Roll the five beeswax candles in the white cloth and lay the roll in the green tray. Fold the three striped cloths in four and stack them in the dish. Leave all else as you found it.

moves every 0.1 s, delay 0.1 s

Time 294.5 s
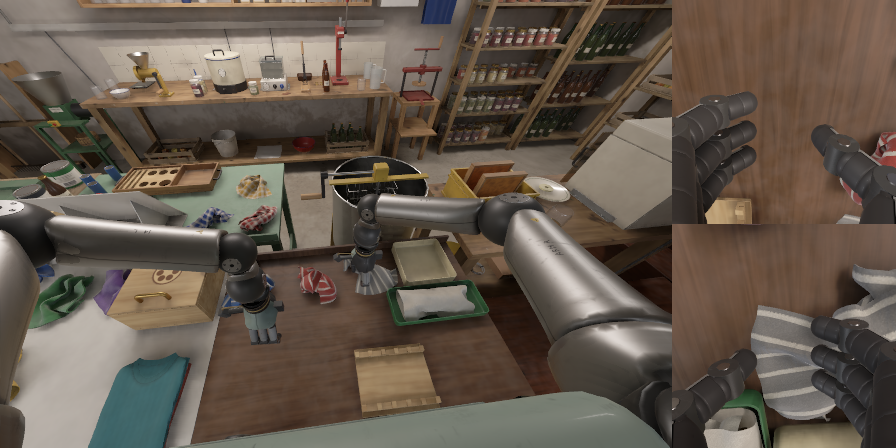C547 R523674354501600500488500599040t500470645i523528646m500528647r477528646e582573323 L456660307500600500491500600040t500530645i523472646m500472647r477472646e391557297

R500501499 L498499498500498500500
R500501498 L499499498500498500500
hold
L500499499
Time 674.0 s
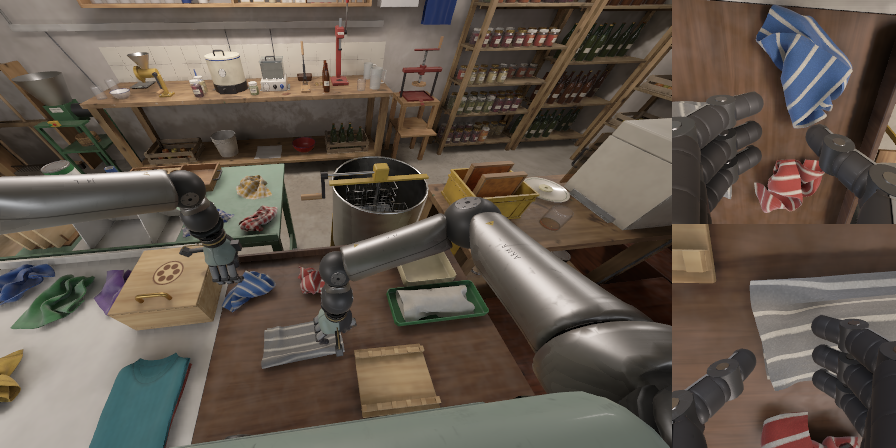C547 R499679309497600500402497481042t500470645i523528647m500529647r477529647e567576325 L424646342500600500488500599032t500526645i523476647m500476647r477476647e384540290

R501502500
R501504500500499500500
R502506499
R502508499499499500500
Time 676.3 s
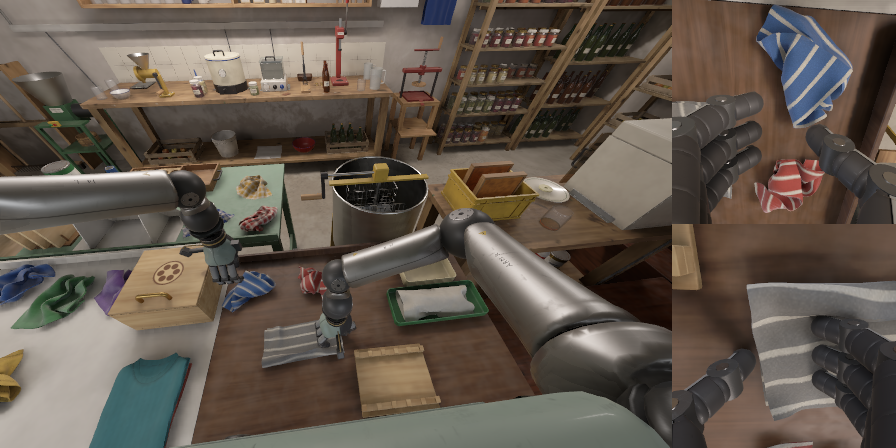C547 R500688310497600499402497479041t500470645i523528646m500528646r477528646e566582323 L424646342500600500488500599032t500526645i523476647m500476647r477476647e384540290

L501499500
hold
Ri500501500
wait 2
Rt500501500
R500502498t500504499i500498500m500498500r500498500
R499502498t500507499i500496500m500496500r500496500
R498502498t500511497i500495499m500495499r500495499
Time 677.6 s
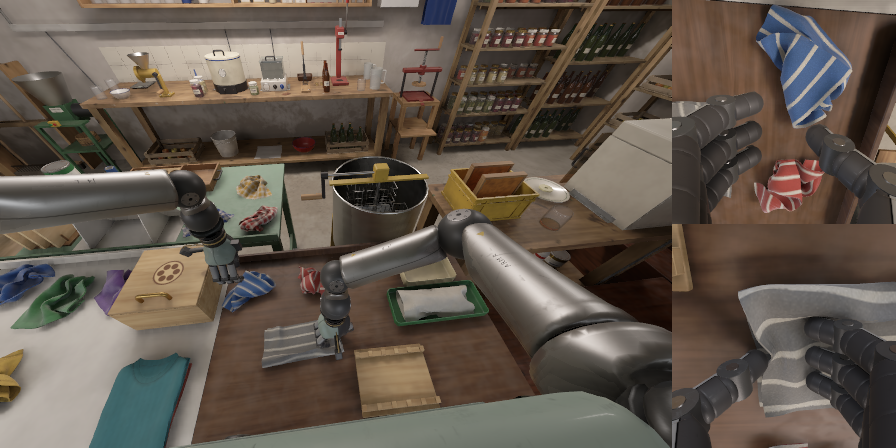C547 R498689309496600499402496479024t500481642i523522645m500522645r477522645e565583323 L424646342500600500488500599032t500526645i523476647m500476647r477476647e384540290

R500502499t500504499i500496500m500496500r500496500
R500503499t500504499m500496500r500496500
R500503499i500497500
R500503499t500503500i500497500m500497500r500497500
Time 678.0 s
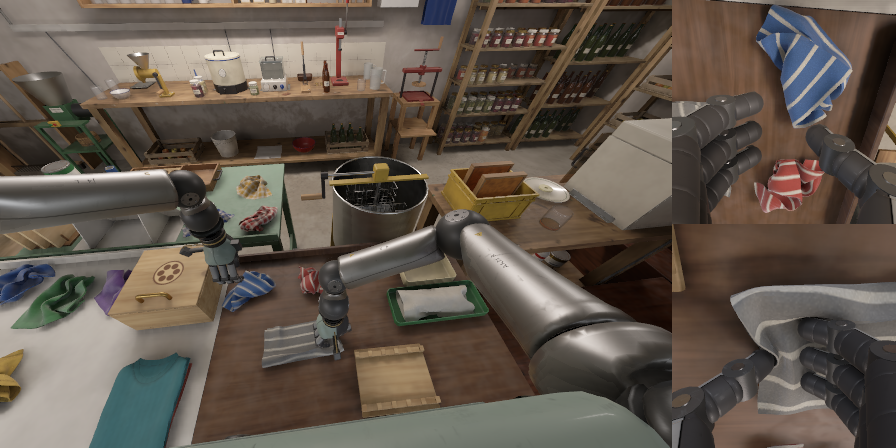C547 R497689309496600499402496479017t500484642i523518645m500518645r477518645e564583323 L424646342500600500488500599032t500526645i523476647m500476647r477476647e384540290

Rt500503500m500497500
R501503499t500503500i500498500r500498500
R501503499t500503500
Rt500503500i500498501m500498501r500498501
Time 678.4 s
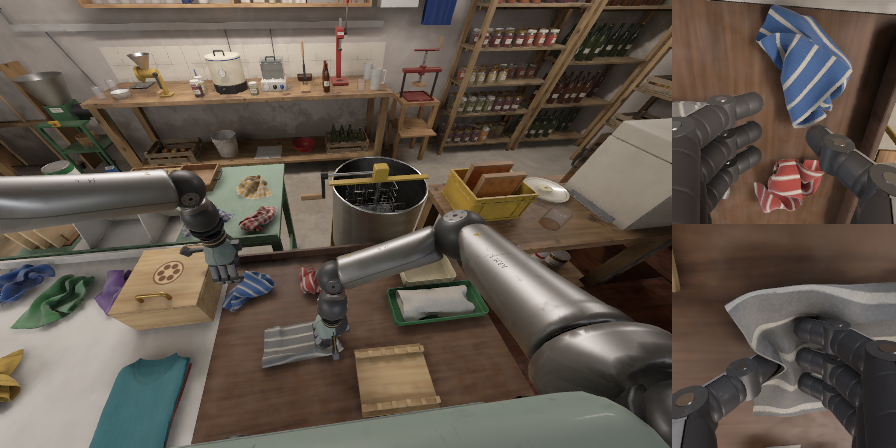C547 R496689309496600499402496479011t500487642i523516644m500516644r477516644e564583323 L424646342500600500488500599032t500526645i523476647m500476647r477476647e384540290

Rm500498501r500498501
Rt500503500i500498501
Ri500497500m500497500r500498500
Ri500498500
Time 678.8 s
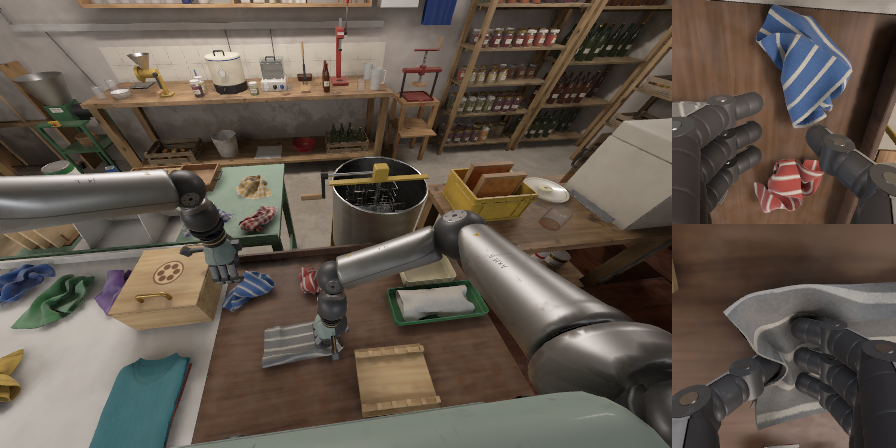C547 R496689309496600499402496479009t500488642i523514645m500514645r477514645e564583323 L424646342500600500488500599032t500526645i523476647m500476647r477476647e384540290

Rt500501500m500498500
R503503499t500499501i500500501m500500501r500500501
Rt500497501i500501501
Rm500501501r500501501
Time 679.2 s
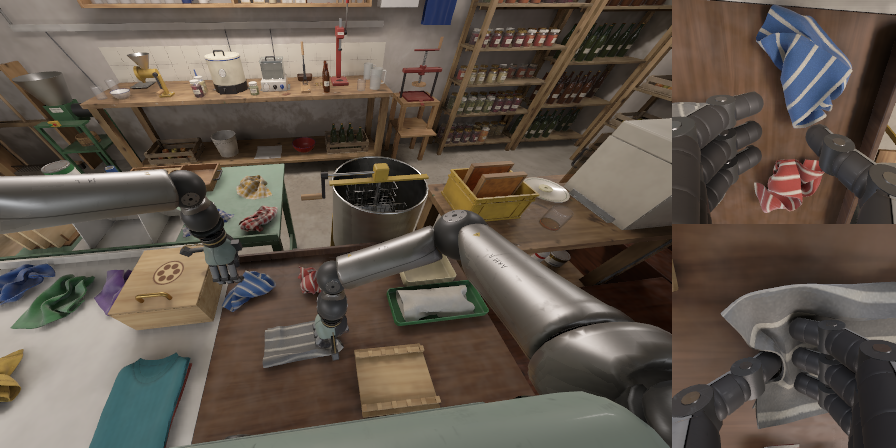C547 R496689309496600499402496479008t500488643i523513645m500513645r477513645e563583323 L424646342500600500488500599032t500526645i523476647m500476647r477476647e384540290

Rt500497501r500501501
Rt500497501i500502501m500501501
Rr500502501
Rt500497501m500502501
Rt500501500i500500501m500500501r500500501
R502502499500500499500t500505499i500498500m500498500r500498500
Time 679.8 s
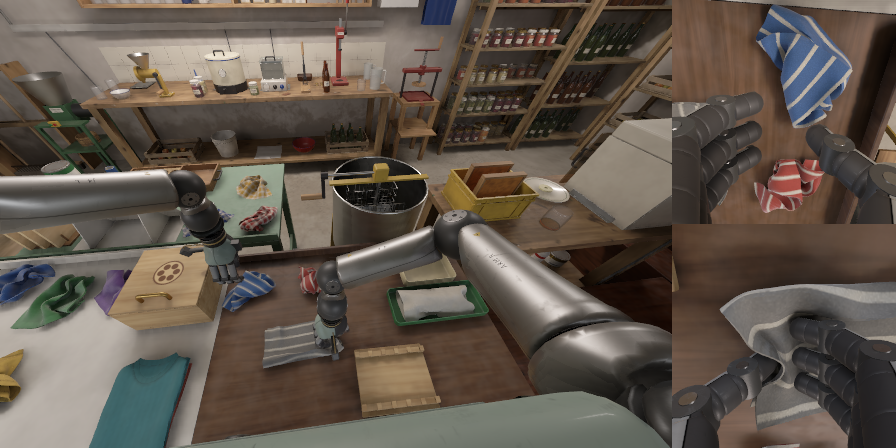C547 R496689309496600499402496479011t500486643i523513645m500514645r477514645e563583323 L424646342500600500488500599032t500526645i523476647m500476647r477476647e384540290

Rt500509497i500496499m500495499r500496499
R502502499t500509497i500496499r500496499
R503501499t500508497i500496499m500496499r500496499
R503501499r500497500
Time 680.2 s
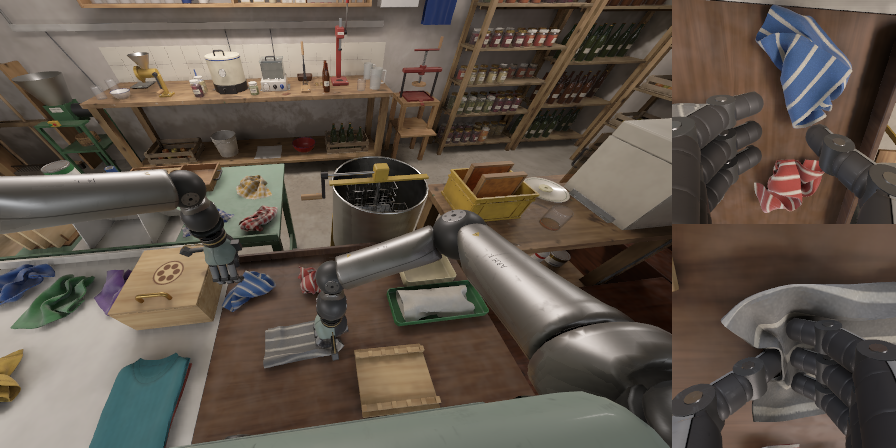C547 R496689309497600499402497479003t500491642i523510645m500511645r477510644e563583323 L424646342500600500488500599032t500526645i523476647m500476647r477476647e384540290

Ri500497500m500496500r500497500
Rt500505498
R502502499
Rt500506498i500497500m500495499r500498500
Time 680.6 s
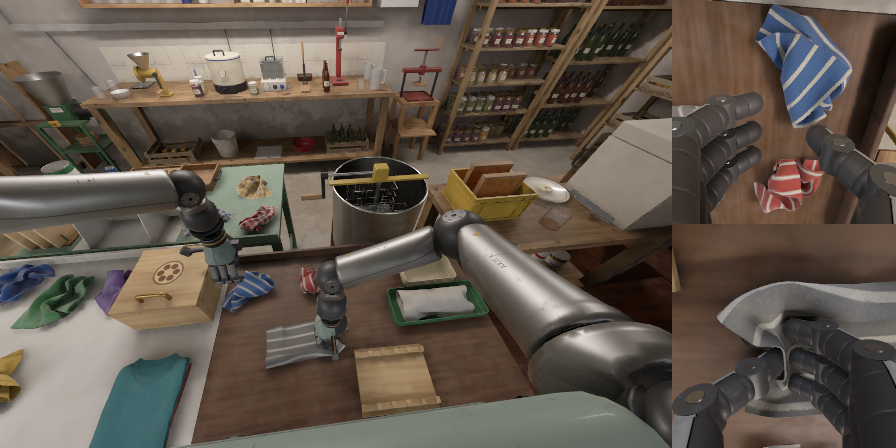C547 R496689309497600499402497479002t500492642i523508645m500511645r477508645e563583323 L424646342500600500488500599032t500526645i523476647m500476647r477476647e384540290

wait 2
R502502499t500507497m500495499r500498499
Ri500497499m500494499
R501499499
R501497499
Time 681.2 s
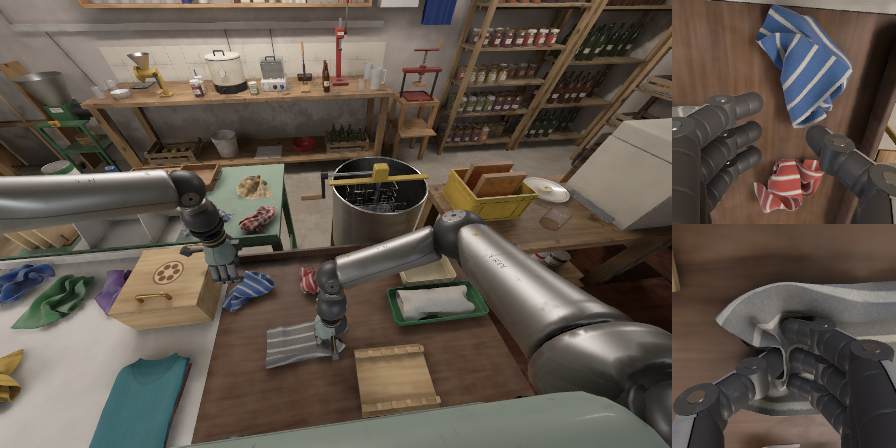C547 R496689309497600499402497479001t500492642i523507645m500511645r477507644e563583323 L424646342500600500488500599032t500526645i523476647m500476647r477476647e384540290

R500494499501500499500r500498500
R499488498501501499500
R497484498501501499500
R497481499500501498500t500507497m500493498
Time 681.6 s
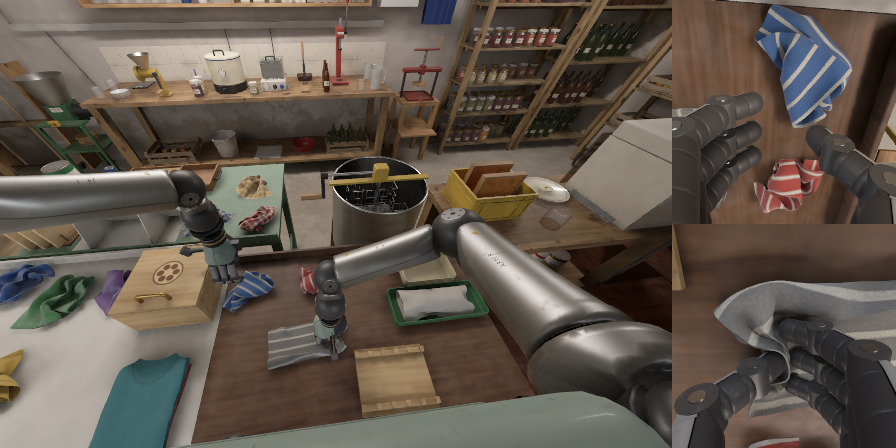C547 R496685309498600500402498480000t500493642i523506644m500511646r477505644e562581323 L424646342500600500488500599032t500526645i523476647m500476647r477476647e384540290

R498480498500501498500
R498480499i500499500e494484505
R498480500501501499500r500499500e491479506
R499480500e493478506
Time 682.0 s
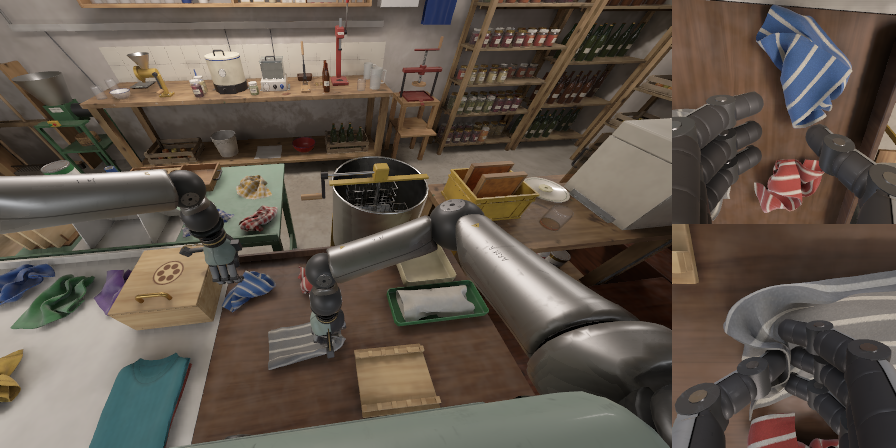C547 R495677309500600500402500481000t500493642i523505644m500511646r477505644e559574325 L424646342500600500488500599032t500526645i523476647m500476647r477476647e384540290

R499480500500501500500t500507497i500499500e498483504
R499480500e499481504
R500480500499501500500e497477504
R499480500i500499500m500492498r500499500e496479503
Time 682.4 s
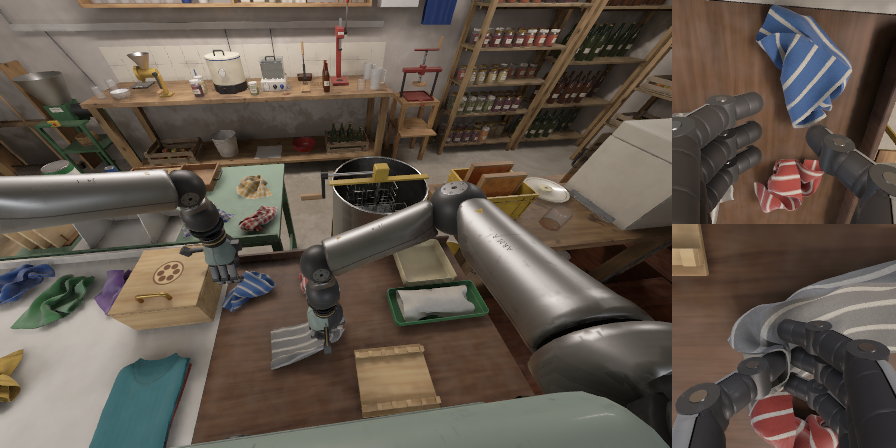C547 R494668309500600501402501482000t500493643i523505645m500511646r477505644e557565327 L424646342500600500488500599032t500526645i523476647m500476647r477476647e384540290

R499480500500501500500e498483502
R499480500t500508497e499481502
R500480500500501500500i500499499r500498499e496477501
R500480500m500491497e497477501
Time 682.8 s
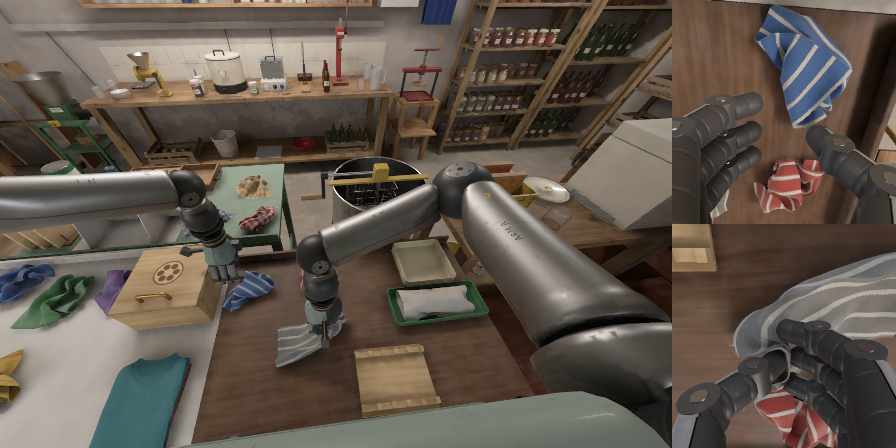C547 R493660309501600500401501484000t500493643i523504645m500511647r477504645e556556328 L424646342500600500488500599032t500526645i523476647m500476647r477476647e384539290

R500480501500501500500i500498499e500481501
R501480501t500508496
R502479502500501500500i500499500e504482500
R504480502e503477499
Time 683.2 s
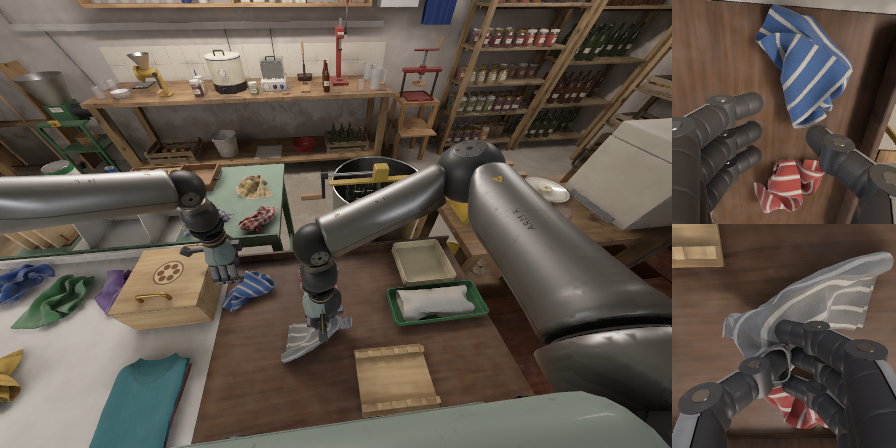C547 R493651310501600500401501485000t500494643i523503644m500512647r477504644e557548328 L424646342500600500488500599032t500526645i523476647m500476647r477476647e384540290

R504480503e502475498
R503480502500501500500
R504480502
R504481502
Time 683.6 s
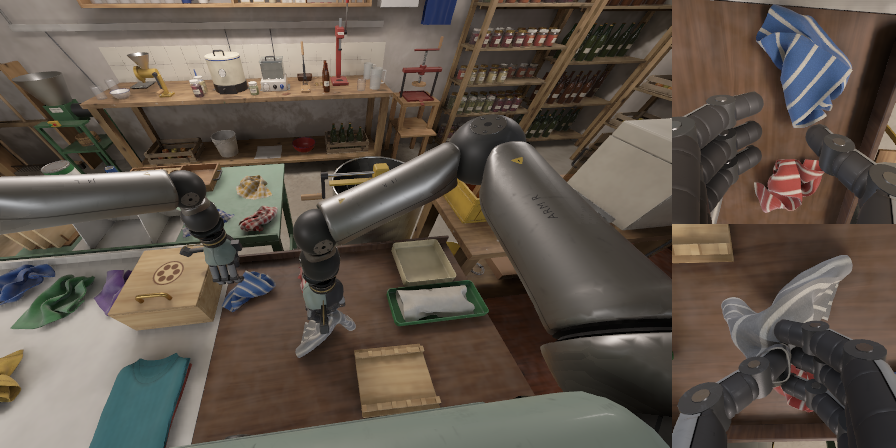C547 R494642311501600500401501486000t500494643i523503644m500512647r477504644e558539327 L424646342500600500488500599032t500526645i523476647m500476647r477476647e384540290

R504481503e508484498
R504480502500501500500e503476495
R503479502e505475495
R503480502e505480495
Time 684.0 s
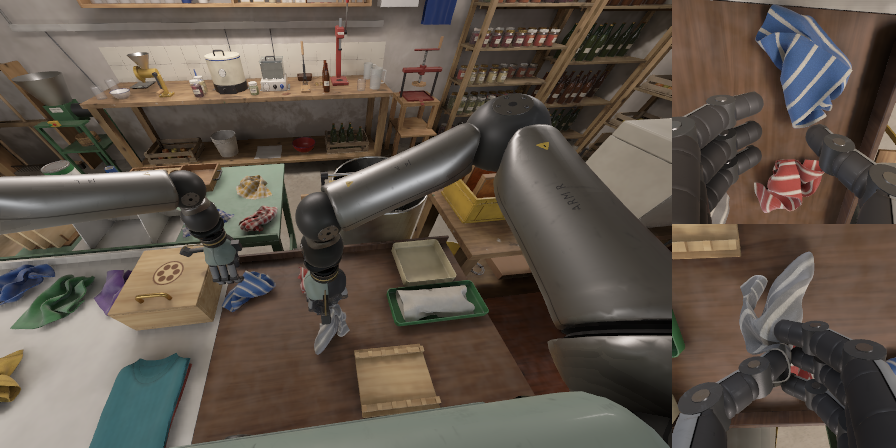C547 R495634313501600501401501487000t500494643i523503644m500512647r477503644e560530325 L424646342500600500488500599032t500526645i523476647m500476647r477476647e384540290

R503481502500501500500r500499500
R503483502
R503486502
R503490501
